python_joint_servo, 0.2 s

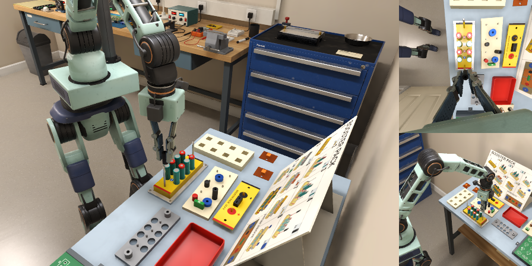R joints 7 32 7 96 -4 52 59, 545 -17 998, 0 0 -100, 85 53 0, 14. Torso joints 403. Base. Camera 1076 -355 1488, -63 54 -56, 64 77 3
arm.servo_j([0.121, 0.558, 0.118, 1.677, -0.077, 0.912, 1.037])
arm.gripper.move(0.014)
torso.move(0.403)
base.move(0.000, 0.000, 0.000)

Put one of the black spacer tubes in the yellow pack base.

arm.servo_j([0.152, 0.558, 0.153, 1.689, -0.108, 0.906, 1.054])
arm.gripper.move(0.008)
